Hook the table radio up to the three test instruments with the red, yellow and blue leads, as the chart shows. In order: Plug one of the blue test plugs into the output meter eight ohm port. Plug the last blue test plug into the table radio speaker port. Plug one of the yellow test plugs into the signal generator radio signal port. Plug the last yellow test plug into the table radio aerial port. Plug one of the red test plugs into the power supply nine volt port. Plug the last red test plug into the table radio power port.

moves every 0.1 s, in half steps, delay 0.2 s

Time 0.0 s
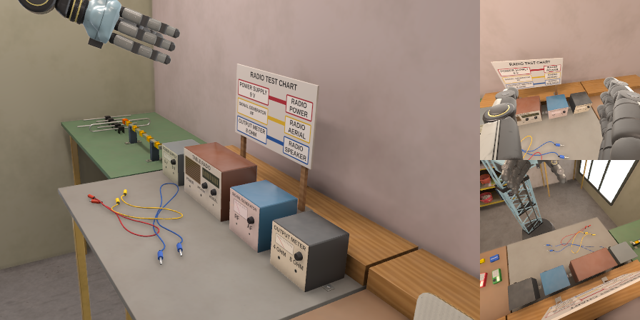C520 R453529536590535527529500404152t500408676i530590678m500590678r470590678e321414496

hold
Ri500503499r500503499
Ri500513494r500513494
Ri500520490r500520490
Ri500528482r500528482
Ri500522485r500522485
Ri500515489r500515489
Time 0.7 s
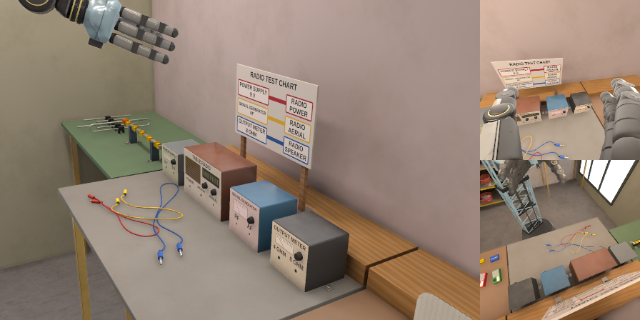C520 R453529536590535527529500404152t500408676i530609669m500590678r470609669e321414496

Ri500508494r500508494
hold
hold
R504502504502502500500t500504500m500497500
R509504512506506500500t500507500m500493500
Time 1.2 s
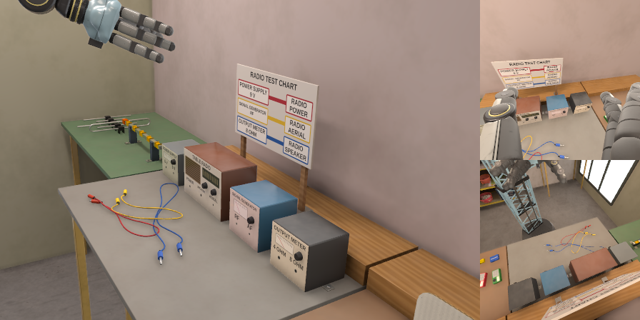C520 R453529536590535527529500404152t500407676i530624658m500590678r470624658e321414496

R509510514510510501500t500510500m500490500
R504520510516516501500t500511500m500489500
R500530500524522501500t500510499m500490499
R496540496530528500500t500508499m500490499
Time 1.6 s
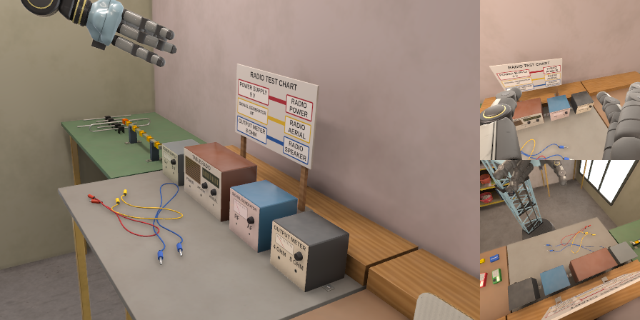C520 R454531538591534523522507403139t500417676i530623658m500580679r470623658e320418503

R496550498536534500500t500506499m500489499
R498556500544538498500t500506500m500489500
R502560502550542497500t500507500m500489500
R502562504552542497500t500508500m500489500
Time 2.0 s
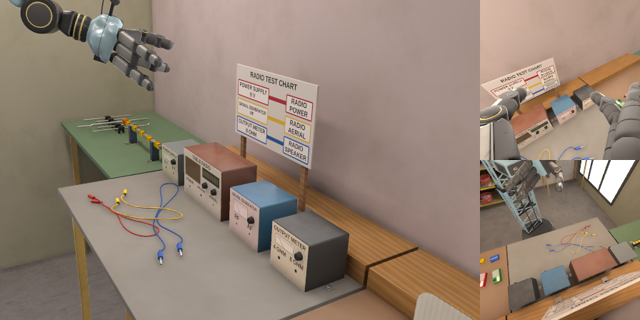C520 R453541537595529510500532405117t500426676i530623658m500566678r470623658e318429518

R504562504552542497500t500508500m500488500
R502562504552542495500t500509500m500488500
R504562504554542495500t500509500m500488498
R504562506554540495500t500509500m500488492
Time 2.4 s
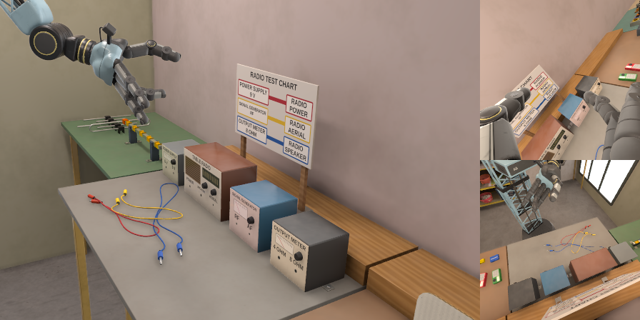C520 R454554537596526491476565428096t500434676i530623658m500553678r470623658e317444533

R506560506554540493500t500509500m500488487
R506560504554540493500t500509500m500489485
R506560504554540491500t500509500m500490490
R504560506554540491500t500510497m500490495
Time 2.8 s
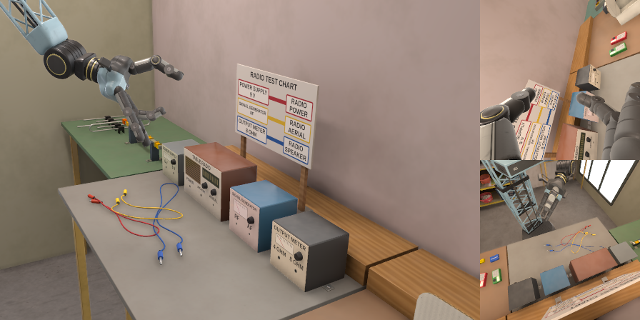C520 R455566538593528474465588467070t500444676i530623658m500537666r470623658e322455542

R504560506554540491500t500511492m500490498
R506560506554540489500t500512487m500494499
R506560504554540489500t500511484m500494499
R506560504554540489500t500510488m500496500
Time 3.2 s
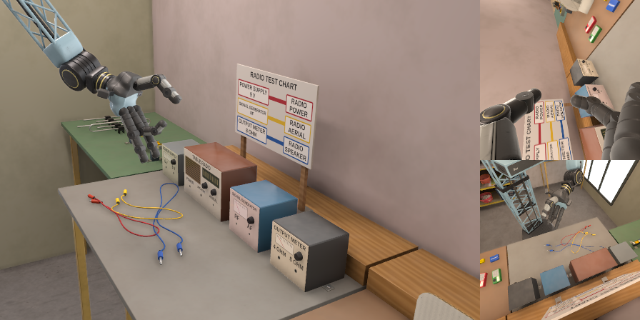C520 R456579539586534460469594513046t500457670i530623658m500526660r470623658e329463548

R506558504554540489500t500509493
R506560504551542487500t500507498m500498500
R508560504551542487500t500506500
R506560504551544487500t500505501
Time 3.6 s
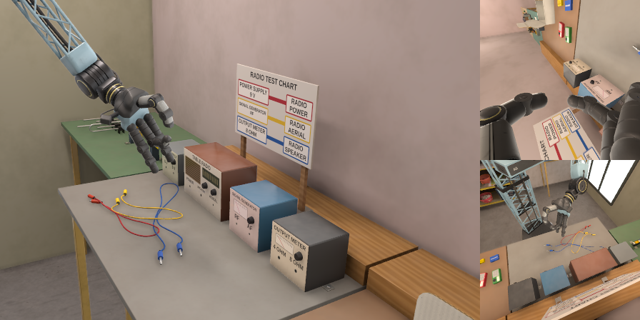C520 R457592539576543451488583554030t500469657i530623658m500522660r470623658e337470552

R506558502552544489500t500503501
R506558502550544489500t500502499i500500499m500496498r500500499
R506560502547546488500t500501500i500501499m500499500r500501499
R506560504547548488500
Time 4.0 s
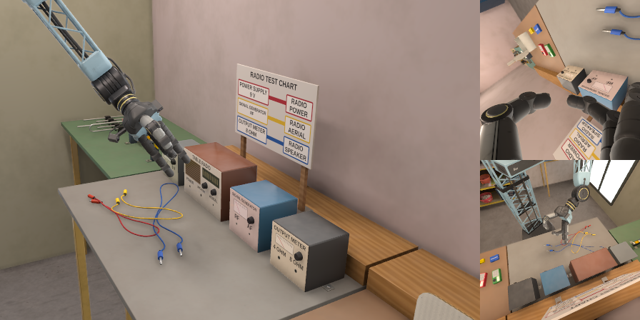C520 R457603540566553447512562577026t500473658i530623658m500522660r470623658e343474553

R504560502548548490500t500503500i500502498m500497499r500502498
R506558500546548490500t500502500i500503497m500501500r500503497
R506558500546550490500t500503500i500504496r500504496
R504560502544552490500
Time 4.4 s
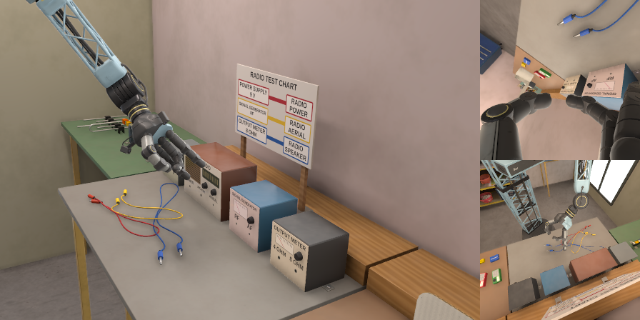C520 R458617541551567446549529582021t500475658i530621661m500519659r470621661e355479554

R504560502542552490500
R506560500540552492500
R506560500538548492500
R504560500534544494500
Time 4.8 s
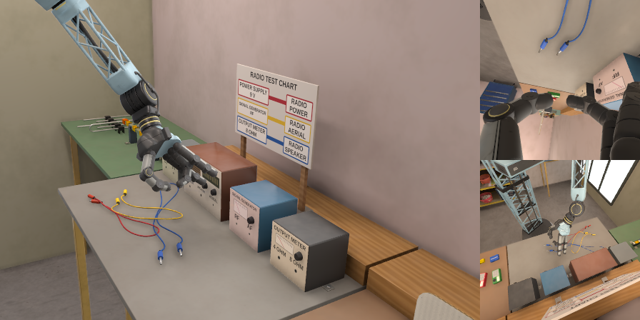C520 R459630541538579451578502563021t500476658i530621660m500521659r470621660e366483553

R502560500526536495500
R504558500522530497500
R502556502516522497500
R502548500512516499500
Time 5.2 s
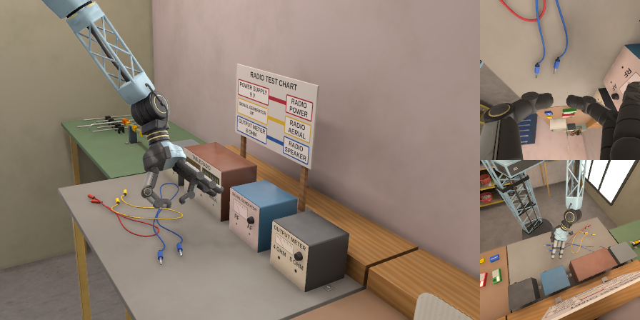C520 R460642542529586458592488538021t500476658i530621660m500521659r470621660e375488552

R500540500506508500500
R502532500
R500524500
R500516500
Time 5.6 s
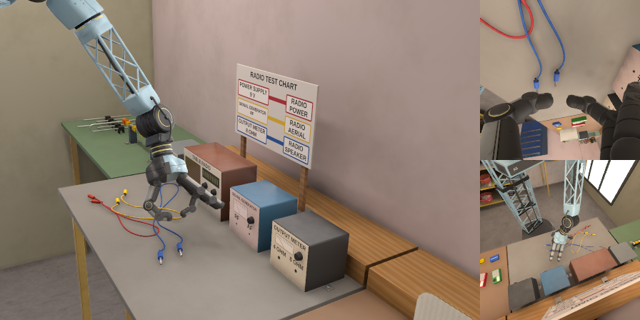C520 R460650542526588460594486530021t500476658i530621660m500521659r470621660e378493552

R500506500
hold
R500500500
hold
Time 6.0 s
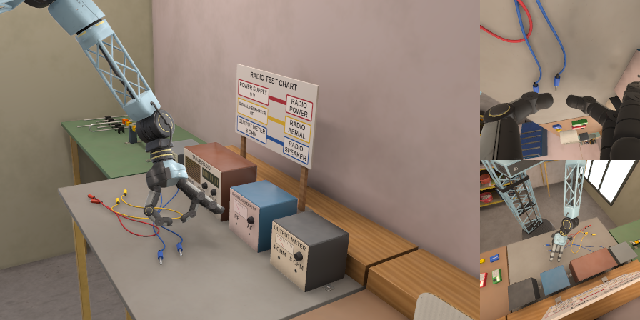C520 R460653542526588460594486530021t500476658i530621660m500521659r470621660e379496553

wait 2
R500506498
R502516498
R504532496
R508542494
R508546492
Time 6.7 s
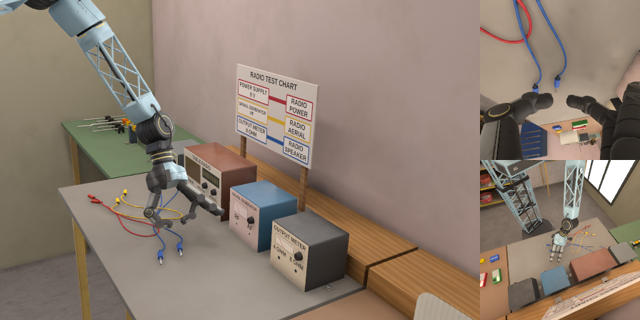C520 R460657541526588460594486530021t500476658i530621660m500521659r470621660e380499553

R506542492
R504534496
R502528498
R500522500
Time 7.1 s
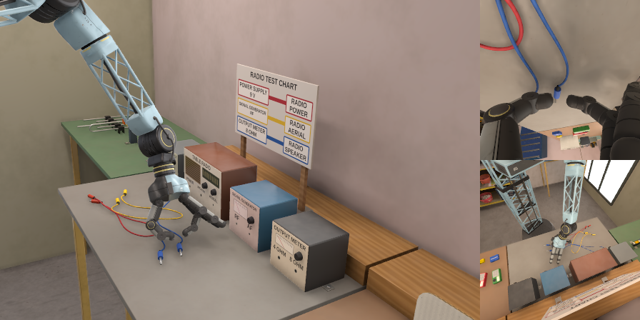C520 R462665540526588460594486530021t500476658i530621660m500521659r470621660e382506554

R500518500
R500514500
R500510500
R500506500
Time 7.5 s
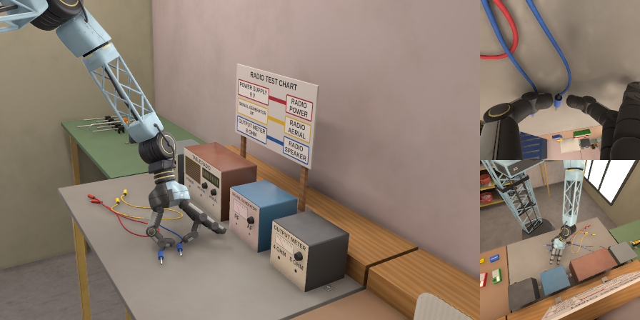C520 R462669540526588460594486530021t500477657i530621660m500521659r470621660e383510554

Rt500499501
Rt500499502
hold
hold
Rt500502501i500503497m500497500r500503497
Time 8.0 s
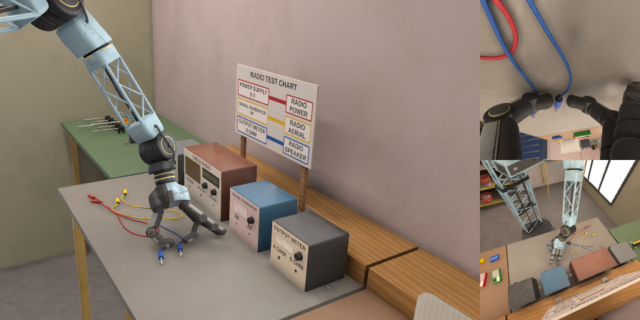C520 R462669540526588460594486531021t500477657i530621660m500521659r470621660e383510554

Rt500504501m500496500
hold
Rt500503501m500496501
Rt500503501m500496501
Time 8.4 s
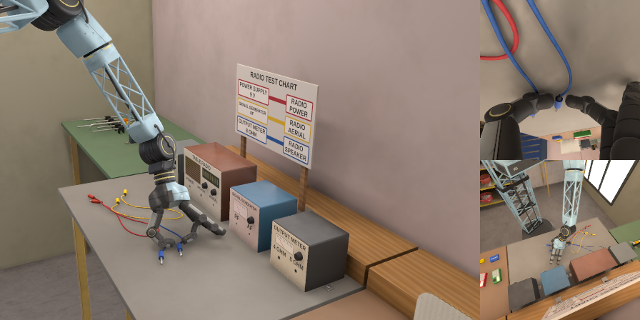C520 R461669540526588460594486531015t500480657i530620661m500518659r470620661e383510554

Rm500496500
Rt500503501m500495500
Rt500503501m500495500
Rt500503501m500495500
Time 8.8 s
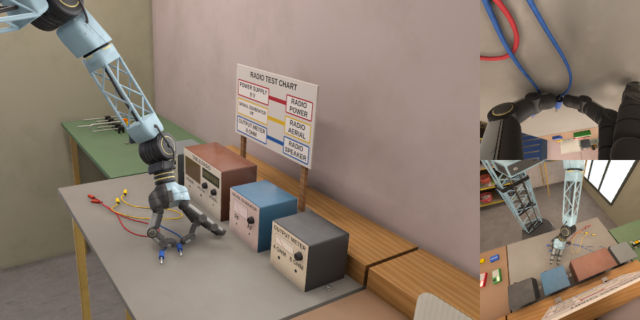C520 R461669540526588460594486530008t500482657i530620661m500514660r470620661e383510554

Rt500502499m500495497
Rt500507496i500501499m500486491r500501499
Rt500513493i500497502m500478486r500497502
Rt500514492i500494505m500476484r500494505
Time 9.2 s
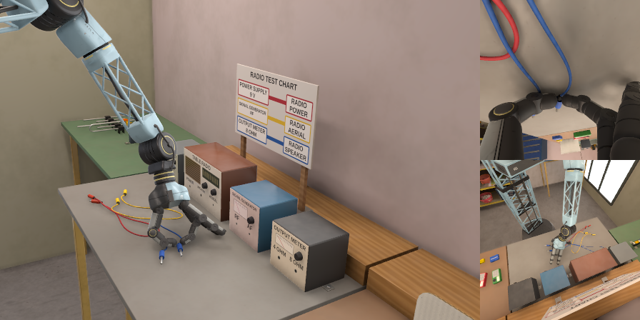C520 R462669540526588460594486530007t500483657i530620661m500513661r470620661e383510554

Ri500493505r500493505
Ri500495503r500495503
Ri500496503r500496503
Ri500493505r500494504
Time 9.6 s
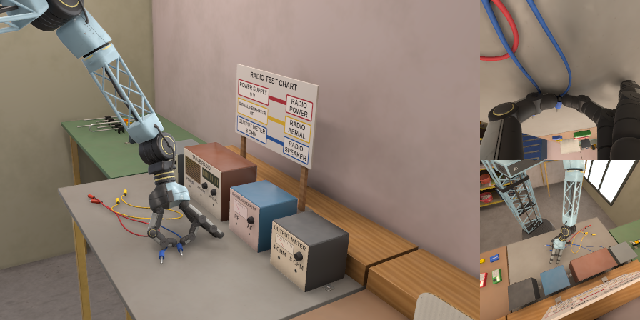C520 R462669540526588461594486530006t500483657i530612667m500513661r470611668e383510554

Ri500492505r500493504
Ri500496503r500497502
R500504500500500500500r500498501
Ri500496503r500497501
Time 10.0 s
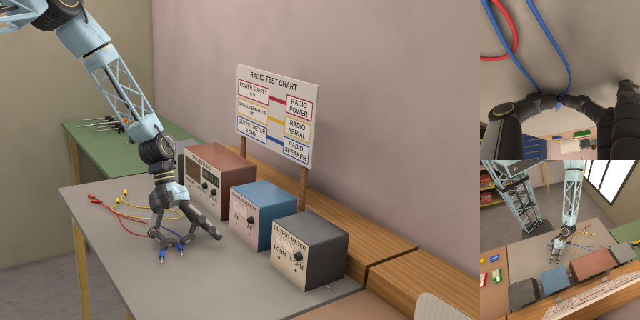C520 R462669540526588461594485530006t500483657i530611668m500513661r470604672e383510554

R500500500t500514492i500497502r500498501
R500494500r500497501
R500484498r500496502
R500478498
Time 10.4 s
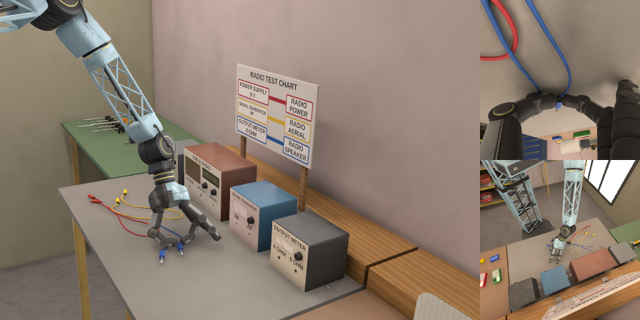C520 R462669540526588461594485530006t500483658i530610669m500512661r470603673e383509554

R500478500t500512494i500498501m500480488r500495502
R500486500t500509496i500497502m500486492r500495502
Rt500508496m500488493
Ri500497501r500497501
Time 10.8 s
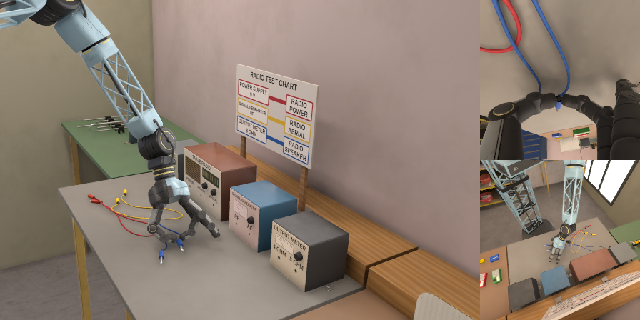C520 R462665540526588461594485530006t500482659i530607671m500512661r470596676e382506554

Ri500501500
hold
Ri500497501
hold
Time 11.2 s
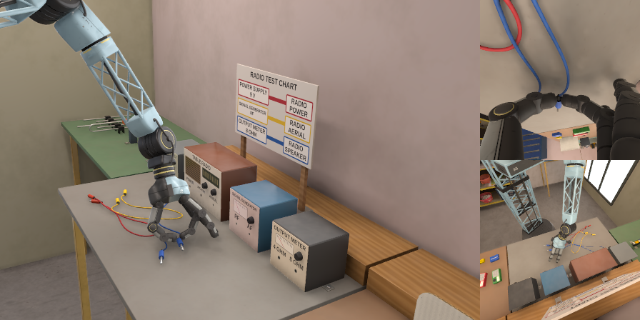C520 R462665540526588461594486530006t500482659i530606671m500512661r470593677e382506554

R500498500
R498494500i500495502r500501500
R500490494500496500500i500495502
R505486488500490500500i500495502
R513480477500482500500
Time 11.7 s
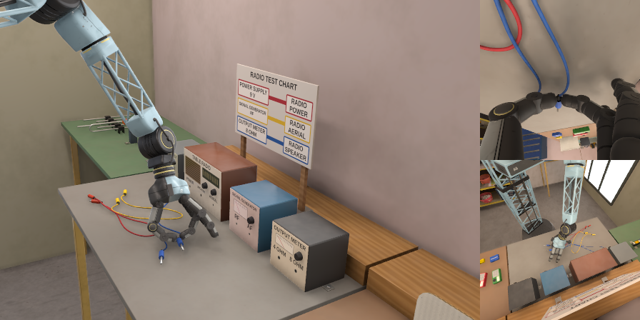C520 R462664540526588461594486530006t500482659i530600674m500512661r470594677e382505554

R518474469500476500500
R526472459500466500500t500509495i500498501m500487493
R535474448500458500500t500510493i500499501m500485491
R543478440502450500500t500512493m500483490
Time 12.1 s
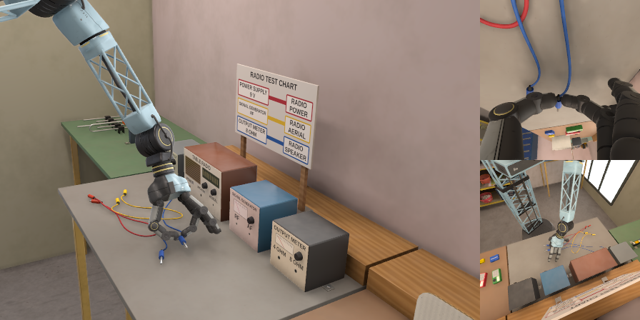C520 R465660535532588465589485544006t500482659i530596676m500512661r470595677e383499552

R547482434502446500500t500513492m500481488
R547486430500442500500t500514491m500479487
R549490431500442500500t500516490m500477485
R551496431500442500500
